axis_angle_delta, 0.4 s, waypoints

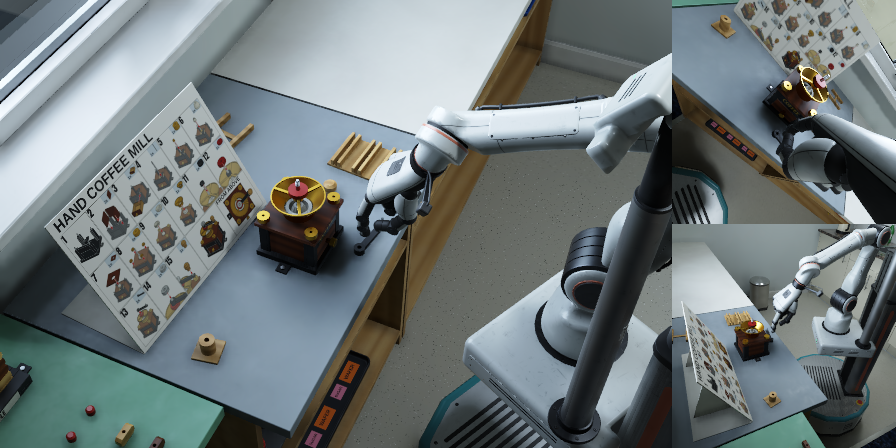R 376 152 89, -16 -28 -95, 87 41 -27, 0, tips 46 111 134, 41 156 172, 7 58 91, -14 53 83, -31 53 77. Base. Camera -442 979 1389, 52 -42 -74, -63 -78 -1

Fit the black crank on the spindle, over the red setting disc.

position: 0.2 0.0 -0.6; thumb: 0.0 0.0 0.0; index: 0.0 0.0 0.0; middle: 0.0 0.0 0.0; ring: 0.0 0.0 0.0; little: 0.0 0.0 0.0
base: 0.0 0.0 0.0
